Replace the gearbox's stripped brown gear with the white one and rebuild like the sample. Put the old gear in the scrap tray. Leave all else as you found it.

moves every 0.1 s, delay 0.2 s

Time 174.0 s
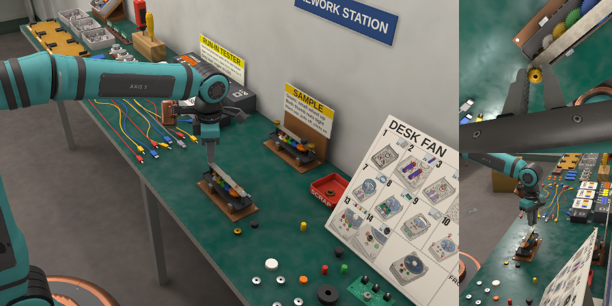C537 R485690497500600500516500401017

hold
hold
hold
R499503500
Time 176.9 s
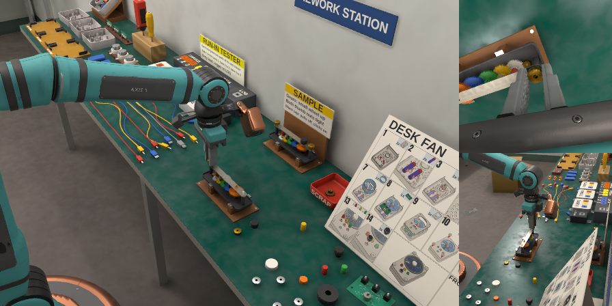C537 R485693497500600500476500597017

R499500500500573500500
R499500500500573500500
R499500500500573500500
R499500500500572500500
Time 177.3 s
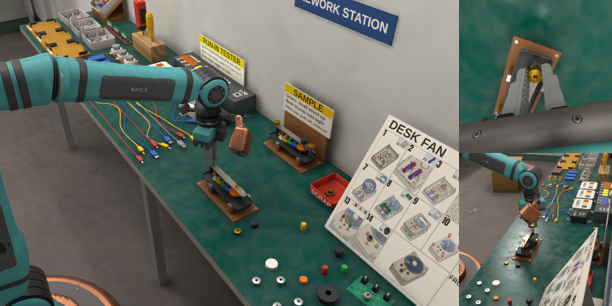C537 R485693497500600500557500583017

R499500500500572500500
R499500500500573500500
R499500500500573500500
R499500500500573500500
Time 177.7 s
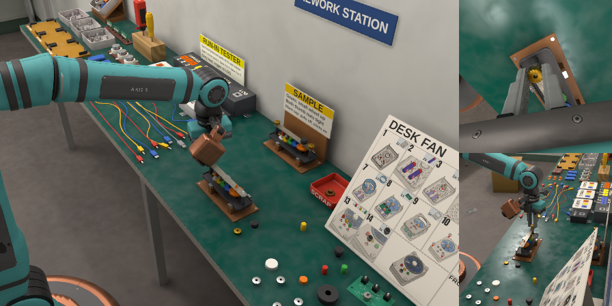C537 R485693497500600500599500514017

R499500500500569500500
R499500500500549500500
R499500500500527500500
hold
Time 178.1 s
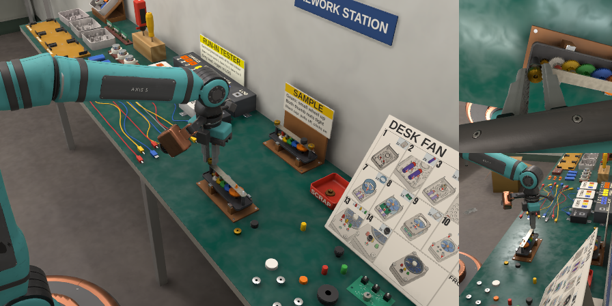C537 R485693497500600500578500437017

hold
hold
hold
R499500500500500500510
